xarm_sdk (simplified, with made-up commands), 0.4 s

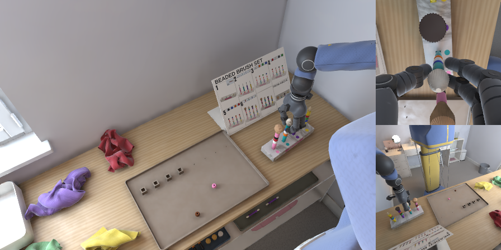R 539 -608 158, 0 1 -100, -98 21 0, 18, tips 0 -22 176, 15 19 178, -15 17 177. Base. Camera 133 215 1258, 50 -36 -79, -64 -77 -6
arm.set_servo_cartesian([539.5, -607.8, 158.4, 180.0, 0.5, -102.4])
arm.set_gripper_position(98)
arm.move_thumb(0.0, -22.0, 176.3)
arm.move_index(15.2, 19.4, 177.8)
arm.move_middle(-15.2, 16.8, 177.0)
base.move(0.0, 0.0, 0.0)

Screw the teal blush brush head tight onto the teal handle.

arm.set_servo_cartesian([540.1, -606.7, 158.4, 180.6, 0.0, -58.5])
arm.set_gripper_position(71)
arm.move_thumb(0.0, -18.7, 176.3)
arm.move_index(15.2, 16.0, 177.8)
arm.move_middle(-15.2, 16.1, 178.3)
